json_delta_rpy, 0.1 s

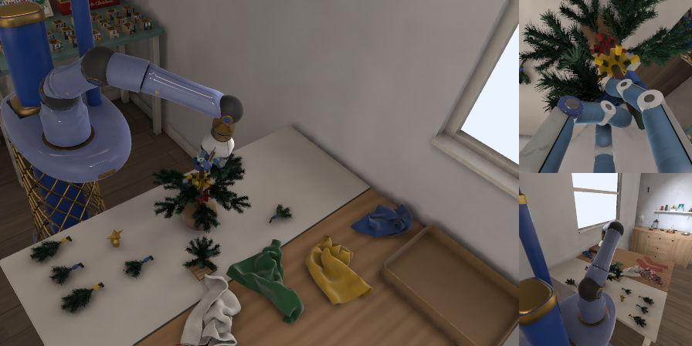R 494 248 292, -26 3 -97, -97 -6 26, 11, tips 0 20 119, 10 3 148, -9 2 148. Base. Camera 1255 -392 1211, -48 55 -68, 66 74 13

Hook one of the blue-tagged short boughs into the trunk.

{"arm": {"position": {"x": -0.2, "y": -0.1, "z": -2.4}, "rotation": {"roll": 0.0, "pitch": -0.6, "yaw": 0.0}}}
